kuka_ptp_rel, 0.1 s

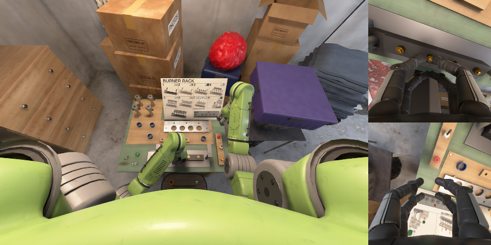R joints 7 -21 67 68 118 150 0, 455 -247 154, 0 0 -100, -35 94 0, 22, tips 19 -19 146, 18 19 147, -18 19 147, -18 -19 146. L joints -41 -29 26 109 131 141 -87, 246 27 53, -10 -3 -99, 27 -96 0, 9, tips 18 12 147, 18 -13 146, -18 -5 144, -18 6 144. Torso joints 787. Base. Head 0 62. Camera 97 -1 809, 47 0 -88, 0 -100 0

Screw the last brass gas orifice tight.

R: PTP_REL {A1 -0.01, A2 -0.04, A3 0.15, A4 -0.06, A5 -0.10, A6 0.12, A7 -0.09}
R: GRIP(21.8)
L: PTP_REL {A1 -0.23, A2 -1.38, A3 2.71, A4 -1.75, A5 -1.24, A6 0.43, A7 -12.47}
L: GRIP(0.0)
